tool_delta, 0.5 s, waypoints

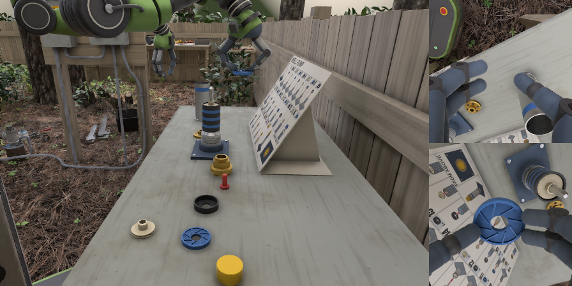R 78 118 824, 0 100 0, -93 0 36, 40, tips 0 -29 129, 12 28 131, -12 28 131. L -187 172 1169, 0 100 0, 57 0 82, 29, tips 0 24 145, 12 -23 147, -12 -23 146. Base. Camera 365, 0 37 93, 100 -1 0

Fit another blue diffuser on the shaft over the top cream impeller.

R498504499501500500485t500507497i500494498m500495498 L504501501500499500501t500501500i500499500m500499500 B470589501
